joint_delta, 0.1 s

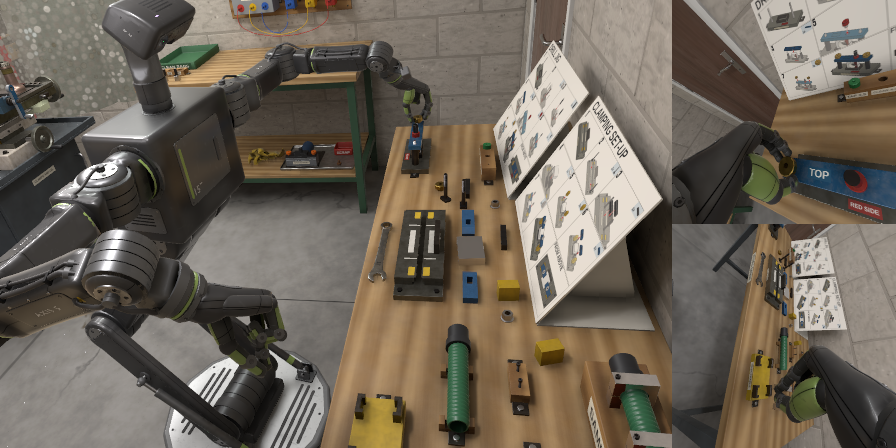R joints 83 86 -62 95 110 -74 -65, 452 -449 202, 35 -20 -91, 40 91 -4, 0, tips 14 37 123, 19 48 125, 6 44 68, -10 41 60, -22 40 55. L joints 91 93 -88 96 61 -69 54, 422 602 101, 0 -1 -100, -70 -71 0, 26, tips 15 -26 124, 24 -68 125, 5 -68 125, -9 -41 58, -22 -40 53. Torso joints 383. Base. Camera 748 -837 703, -34 77 -54, 94 33 -12

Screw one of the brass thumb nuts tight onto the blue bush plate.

R469500531501498500500500t501503499i500502500m500500500r500500500l501500501 L516435480486429338759482t500488497i500506499m501505499r499501506l501501505 T501 B500500500
